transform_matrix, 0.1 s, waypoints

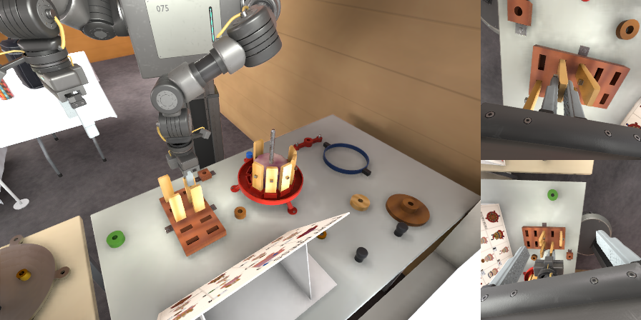R 460 -280 380, 0 0 -100, -84 -54 0, 110. L 439 -82 119, 0 0 -100, 95 30 0, 11. Base. Camera 1011 -44 669, -74 16 -65, 24 97 -3
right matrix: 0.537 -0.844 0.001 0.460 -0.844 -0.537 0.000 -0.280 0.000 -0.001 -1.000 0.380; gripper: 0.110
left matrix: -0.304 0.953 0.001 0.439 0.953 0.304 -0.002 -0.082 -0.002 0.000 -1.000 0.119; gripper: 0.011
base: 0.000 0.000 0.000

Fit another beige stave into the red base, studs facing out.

right matrix: 0.542 -0.840 -0.002 0.460 -0.840 -0.542 0.004 -0.280 -0.004 0.000 -1.000 0.380
left matrix: -0.304 0.953 0.003 0.439 0.953 0.304 0.000 -0.077 0.000 0.003 -1.000 0.153; gripper: 0.000
